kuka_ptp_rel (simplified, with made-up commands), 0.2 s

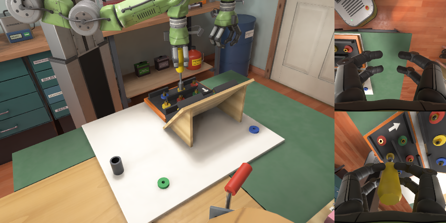R joints -34 -28 86 47 131 133 -137, 401 21 148, 0 0 -100, 54 -84 0, 16, tips 18 -16 130, 18 15 131, -18 16 131, -18 -16 131. L joints 6 -15 80 41 131 134 4, 507 242 156, 0 0 -100, 51 86 0, 30, tips 18 23 131, 18 -23 131, -18 -22 130, -18 23 131. Torso joints 816. Base. Camera 778 -715 529, -43 69 -59, 88 48 -7

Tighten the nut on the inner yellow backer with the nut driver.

R: PTP_REL {A1 -0.02, A2 1.26, A3 -2.80, A4 2.81, A5 -1.92, A6 2.68, A7 16.69}
R: GRIP(0.8)
R: SET_thumb({thumb_x -0.1, thumb_y 4.6, thumb_z -2.7})
R: SET_index({index_x 0.0, index_y -6.3, index_z -6.0})
R: SET_middle({middle_x 0.0, middle_y -6.3, middle_z -6.1})
R: SET_ring({ring_x 0.0, ring_y 5.9, ring_z -5.2})
L: GRIP(29.8)
